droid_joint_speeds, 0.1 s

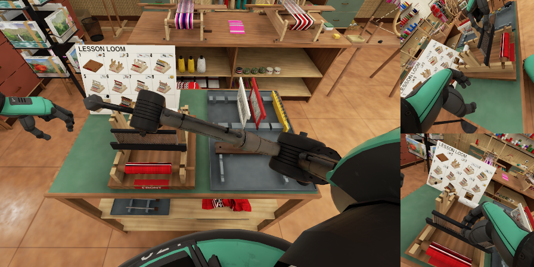R joints 38 20 -57 114 9 -95 85, 454 11 1013, 10 27 -96, 94 -35 0, 3, tips 15 36 124, 24 54 126, 5 53 125, -10 43 56, -22 41 51. L joints 50 43 -38 73 87 -79 -59, 543 256 1007, 0 0 -100, -32 95 0, 44, tips 15 -17 124, 24 -76 125, 6 -77 125, -10 -40 66, -21 -39 60. Torso joints 376. Base. Head -20 51. Camera 81 -26 1427, 58 -22 -79, -35 -94 1

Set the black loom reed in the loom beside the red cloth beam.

[0.00, -0.02, -0.03, -0.06, -0.01, 0.02, -0.03, 1.00, 0.000, 0.000, 0.000, 0.000, 0.000, 0.000, 0.000, 0.000, 0.000, 0.000, 0.000, 0.000, 0.000, 0.000, 0.000, 0.00, 0.00, 0.00, 0.00, 0.00, 0.00, 0.00, 0.53, 0.000, 0.000, 0.000, 0.000, 0.000, 0.000, 0.000, 0.000, 0.000, 0.000, 0.000, 0.000, 0.000, 0.000, 0.000, 0.000, 0.000, 0.000, 0.00, 0.00, 0.00]
